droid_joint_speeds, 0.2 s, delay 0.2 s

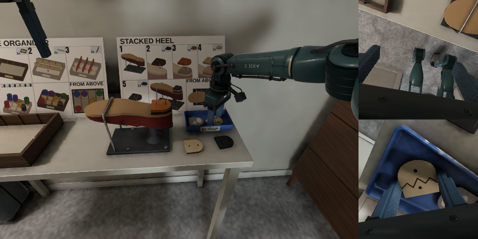R joints 105 28 -123 63 -65 74 -12, 589 -246 18, -1 0 -100, -63 78 1, 53. L joints 144 30 -126 72 -47 101 -148, 480 228 318, 0 0 -100, 0 -100 0, 110. Torso joints 263. Base. Camera 114 -16 405, 78 -15 -61, -19 -98 0

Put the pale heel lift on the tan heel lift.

[0.00, 0.00, 0.00, 0.00, 0.00, 0.00, 0.00, 0.38, 0.00, 0.00, 0.00, 0.00, 0.00, 0.00, 0.00, 0.00, 0.000, 0.000, 0.000, 0.00]
